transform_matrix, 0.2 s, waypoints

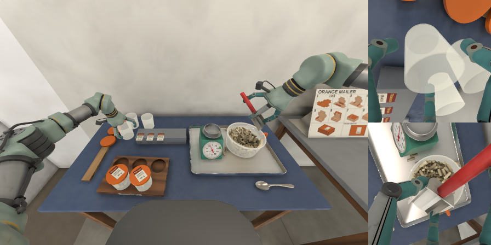R 539 -299 1049, 27 37 -89, 73 -68 -7, 88, tips 0 -11 147, 67 40 145, -53 42 145. L 663 362 849, 27 -5 -96, 61 78 14, 97, tips 0 56 146, 49 -28 147, -49 -28 146. Base. Head 0 40. Camera 111 0 1368, 76 0 -65, 0 -100 0
right matrix: 0.632 0.726 0.272 0.539 0.625 -0.685 0.375 -0.299 0.458 -0.067 -0.886 1.049; gripper: 0.088; thumb: 0.000 -0.011 0.147; index: 0.067 0.040 0.145; middle: -0.053 0.042 0.145
left matrix: -0.741 0.615 0.272 0.663 0.628 0.777 -0.045 0.362 -0.239 0.137 -0.961 0.849; gripper: 0.097; thumb: 0.000 0.056 0.146; index: 0.049 -0.028 0.147; middle: -0.049 -0.028 0.146
base: 0.000 0.000 0.000
head: 0.000 0.699

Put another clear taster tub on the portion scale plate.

right matrix: 0.632 0.726 0.273 0.538 0.625 -0.685 0.375 -0.299 0.459 -0.066 -0.886 1.049; gripper: 0.074; thumb: 0.000 0.012 0.133; index: 0.066 0.031 0.146; middle: -0.048 0.021 0.147
left matrix: -0.740 0.615 0.272 0.663 0.628 0.777 -0.045 0.361 -0.239 0.137 -0.961 0.850; middle: -0.050 -0.028 0.146
head: 0.001 0.699
